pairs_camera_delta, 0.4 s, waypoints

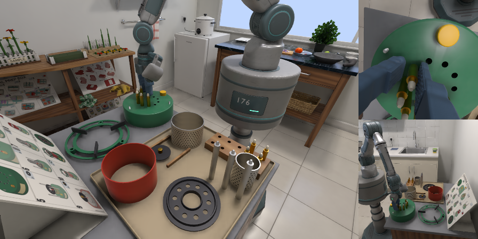R -138 -121 817, -2 83 56, 67 43 -61, 22. Base. Camera 454, 2 -83 -56

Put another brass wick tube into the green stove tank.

position x=+7 y=-57 z=-46 | base forward=+0 left=+0 turn_left=+0.0
